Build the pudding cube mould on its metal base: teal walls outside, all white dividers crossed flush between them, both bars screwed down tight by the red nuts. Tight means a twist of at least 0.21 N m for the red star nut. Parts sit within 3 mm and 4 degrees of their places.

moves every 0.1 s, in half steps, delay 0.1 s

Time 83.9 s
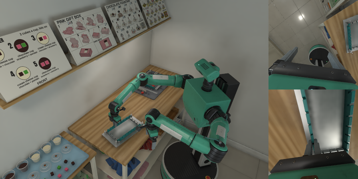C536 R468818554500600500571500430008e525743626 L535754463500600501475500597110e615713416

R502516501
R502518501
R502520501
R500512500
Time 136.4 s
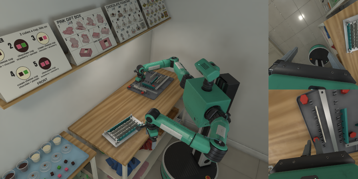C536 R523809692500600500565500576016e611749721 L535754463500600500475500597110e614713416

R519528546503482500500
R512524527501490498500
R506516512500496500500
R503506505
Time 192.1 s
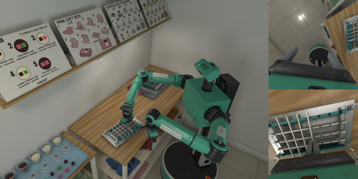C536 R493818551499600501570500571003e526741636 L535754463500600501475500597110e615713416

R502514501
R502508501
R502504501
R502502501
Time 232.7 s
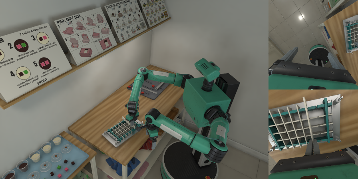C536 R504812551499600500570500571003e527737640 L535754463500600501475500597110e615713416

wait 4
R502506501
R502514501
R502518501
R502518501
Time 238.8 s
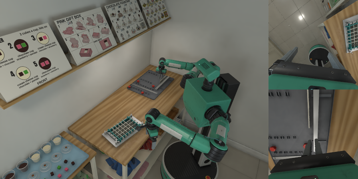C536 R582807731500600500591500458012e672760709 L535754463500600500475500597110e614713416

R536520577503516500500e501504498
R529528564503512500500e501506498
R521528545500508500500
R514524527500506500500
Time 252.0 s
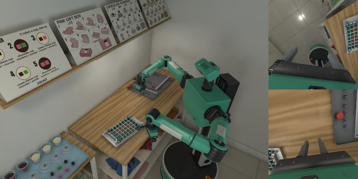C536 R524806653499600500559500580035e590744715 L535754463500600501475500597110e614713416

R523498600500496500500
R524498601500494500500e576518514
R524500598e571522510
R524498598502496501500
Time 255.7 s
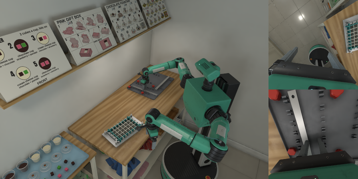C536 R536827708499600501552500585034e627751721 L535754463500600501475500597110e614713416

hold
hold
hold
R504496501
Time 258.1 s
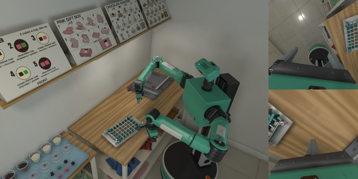C536 R517808619500600501484499599000e564738701 L535754463500600500475500597110e614713416

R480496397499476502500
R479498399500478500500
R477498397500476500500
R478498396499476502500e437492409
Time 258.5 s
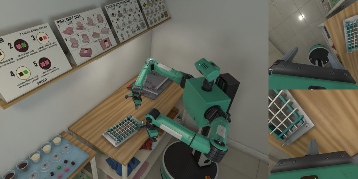C536 R512808596500600501467499594000e547736684 L535754463500600500475500597110e614713416

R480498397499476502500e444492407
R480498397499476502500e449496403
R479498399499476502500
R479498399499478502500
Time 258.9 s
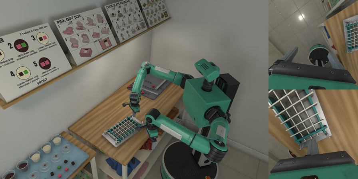C536 R507808573499600500450499587000e535735663 L535754463500600501475500597110e614713416

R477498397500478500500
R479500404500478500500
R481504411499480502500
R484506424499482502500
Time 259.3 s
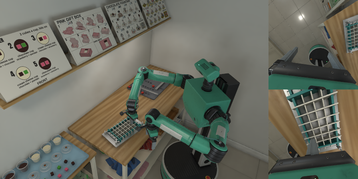C536 R503808550500600501436499577000e528736641 L535754463500600501475500597110e614713416

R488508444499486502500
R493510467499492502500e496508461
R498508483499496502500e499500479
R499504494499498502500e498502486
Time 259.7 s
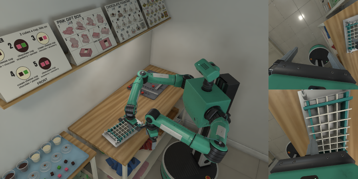C536 R500811539500600501430499571000e526738628 L535754462500600501475500597110e615713416

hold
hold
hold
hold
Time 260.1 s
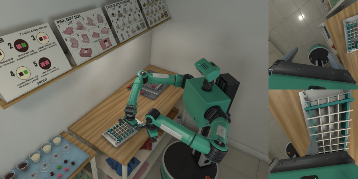C536 R500811538499600500429499570000e526738627 L535754463500600501475500597110e615713416

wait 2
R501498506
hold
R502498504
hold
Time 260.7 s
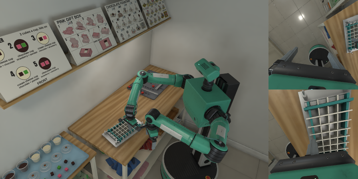C536 R500811539499600500429499571000e526738627 L535754463500600501475500597110e615713416

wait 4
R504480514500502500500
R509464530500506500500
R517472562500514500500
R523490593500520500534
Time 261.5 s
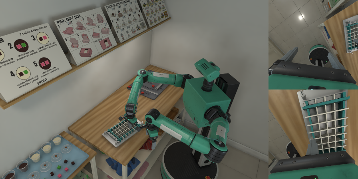C536 R501807542499600500431499572000e526736631 L535754462500600501475499597110e615713416

R525498604498524499500
R525500604498524499500
R525500604501524498500
R527498601501524498500e535496587
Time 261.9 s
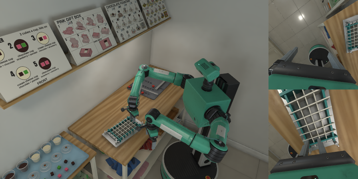C536 R505806563499600499444500583034e530735652 L535754463500600501475500597110e615713416

R527498601501524498500e541494586
R526498602501524498500
R526500602501524498500
R525500604500524500500
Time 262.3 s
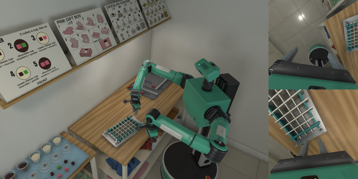C536 R510806585499600500460500592034e540734673 L535754463500600501475500597110e615713416

R525498604500524500500
R526498602501524498500
R526498600501522498500
R526498602500524500500e579508568
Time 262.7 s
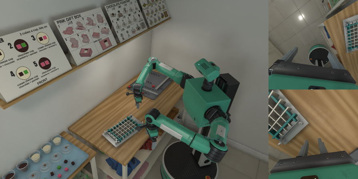C536 R515806608499600500477500597034e555737692 L535754463500600501475500597110e614713416

R526498602500524500500
R527498601501524498500
R526498600503524500500
R524498598502522501500
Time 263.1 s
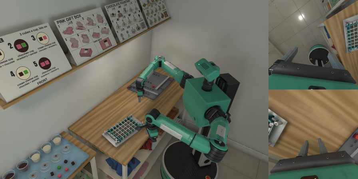C536 R521806631499600500496500600034e574740707 L535754463500600501475500597110e614713416

R524500601500522500500
R526500600500524500500
R526498600500524500500
R526498602501524498500
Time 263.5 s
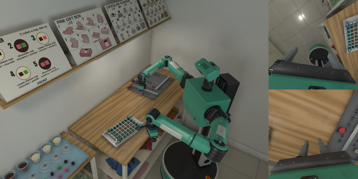C536 R525806654499600500513500599034e594745717 L535754463500600501475500597110e614713416

R524498601503524500500e580524515
R524498598502524501500
R524498598500524500500
R526500600501522498500
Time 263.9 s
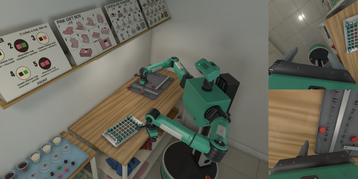C536 R530806676499600500532500595034e613750721 L535754463500600500475500597110e614713416

R523500593502520501500
R521502583502520501500e541512500
R516504566503516500500e527516498
R513506548503512500500e514508498
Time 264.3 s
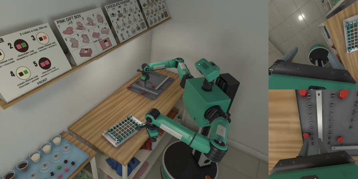C536 R535807697499600500547500588034e626752721 L535754463500600500475500597110e614713416

R508506529500508500500
R506504515500504500500
hold
hold
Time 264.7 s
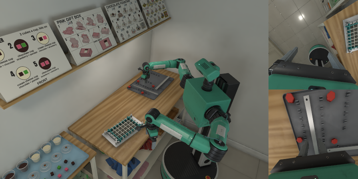C536 R537809705500600500552500585034e629754721 L535754463501600500475500597110e614713416

hold
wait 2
R504498495
hold
R502496497
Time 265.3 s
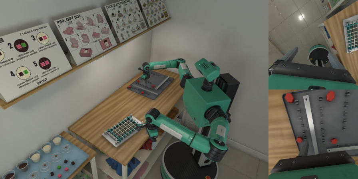C536 R537809705500600501552499585034e629754721 L535754463500600500475500597110e614713416

hold
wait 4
R501516498
R503536500
R503548500
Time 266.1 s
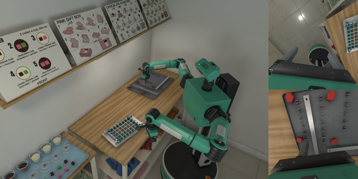C536 R537810704500600501552499585034e629753721 L535754463500600500475500597110e614713416

R503554500500500503500e493502499
R503554500e493506499
R503546500
R501534498
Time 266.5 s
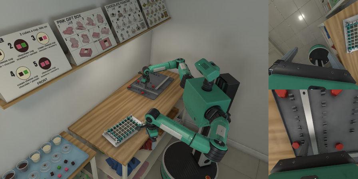C536 R537822705499600501552500585034e628753721 L535754463500600500475500597110e614713416

R501524498
R503510500
R503502500
hold
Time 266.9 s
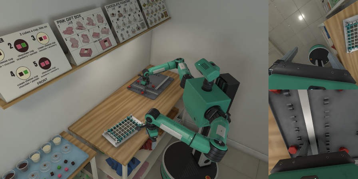C536 R537828705499600501552500585034e627753721 L535754463500600500475500597110e614713416

R501496498500502500466
hold
R503498500500500500500
hold
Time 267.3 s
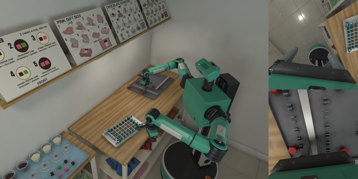C536 R537828705499600501553500585022e627753721 L535754463500600500475500597110e614713416

R503496500
R501482498
R501466498
R502458497
R501458498e506506499
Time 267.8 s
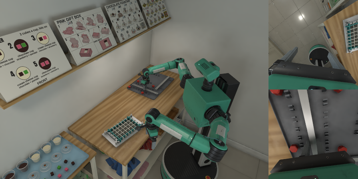C536 R537825705499600501553500585022e628752721 L535754463501600500475500597110e614713416

R501474498
R501490498
hold
hold
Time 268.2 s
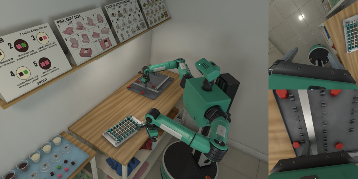C536 R537820705499600501553500585022e629753721 L535754463500600500475500597110e614713416

R499472489500496500500
R496448473500492500500
R489446443500486500500
R484456418500482500500e456492501
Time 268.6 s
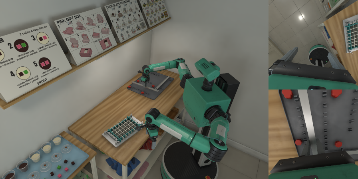C536 R536815702499600501550500586022e628753721 L535754463501600500475500597110e614713416

R480470403500478500500e444496499
R478482396500476500500
R478490396500476500500
R480496397500476500500
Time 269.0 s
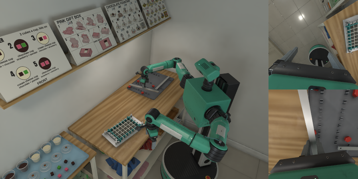C536 R532808682499600501536499593022e617751721 L535754463501600500475500597110e614713416

R480496397498476499500
R479496394497476500500
R480496397499476502500
R478496396500476500500
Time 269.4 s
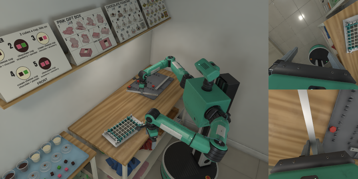C536 R527808659499600501518500598022e599746718 L535754463501600500475500597110e614713416

R478496396500476500500
R478498396500476500500e401472451
R478496396499476502500
R479494399499476502500
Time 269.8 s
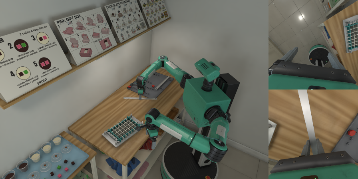C536 R522808636500600501499499600022e577741709 L535754463500600500475500597110e614713416

R480498400500476500500
R477498397500476500500
R477498397499476502500
R477496394499476502500e421488416
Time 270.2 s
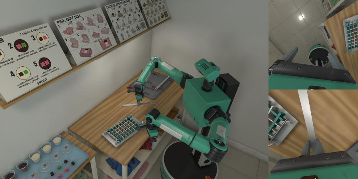C536 R517808613499600501481499598022e558737695 L535754463500600500475500597110e614713416

R479496399500476500500e426488410
R479496399500476500500e435490412
R477498397499476502500e441494410
R477498397499476502500e447498406
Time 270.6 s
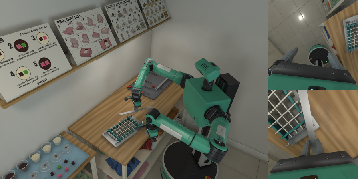C536 R511808590500600501463499593022e542734676 L535754463500600500475500597110e614713416

R477496397499476502500e452500403
R477496397499476502500e459502404
R477496400499478502500e464506400
R477498400499478502500e470508402
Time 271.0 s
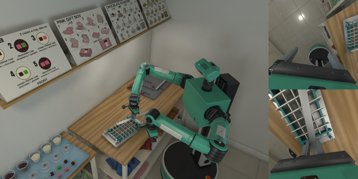C536 R506808567499600500446499584022e532734655 L535754463500600500475500597110e614713416

R478500406499478502500e476510404
R482504417500480500500e483514412
R487506436499484502500e490512433
R489508456499488502500e494508449
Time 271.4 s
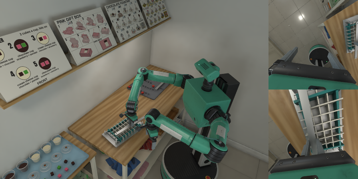C536 R502809546500600501433499574022e526736634 L535754463500600501475500597110e615713416

R494508475e496510466
R499506489500498500500
hold
R500498503
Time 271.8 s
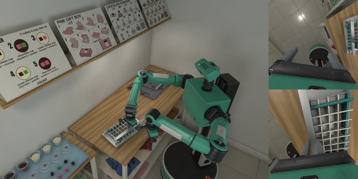C536 R500811538500600500429499571022e526737626 L535754463500600501475500597110e615713416

hold
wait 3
R501496506
hold
R502498504
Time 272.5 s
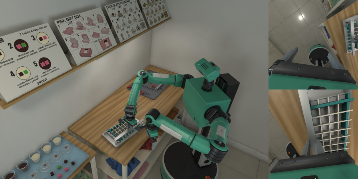C536 R500811539499600500429499571022e526737627 L535754462500600501475500597110e615713416

hold
hold
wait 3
R502502501499500502500
R502508501
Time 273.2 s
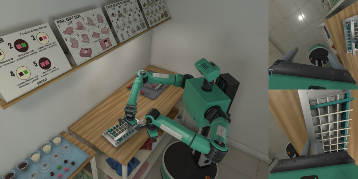C536 R500811539499600500429499571022e526737627 L535754463500600501475500597110e615713416

R503508502
R503506502
R502506501
R502508501
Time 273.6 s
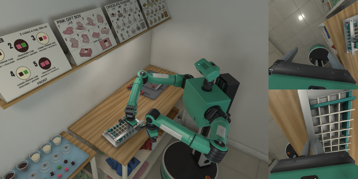C536 R500813539499600500429499571022e526738627 L535754463500600501475500597110e615713416

R502508501
R500510503
R502512504
R503512502
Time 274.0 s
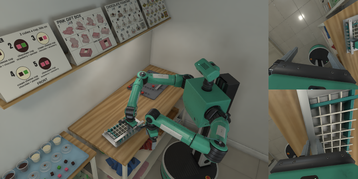C536 R500816539499600500429499571022e525740627 L535754463500600501475500597110e615713416

R502508501
R502504501
R502500501
hold
hold
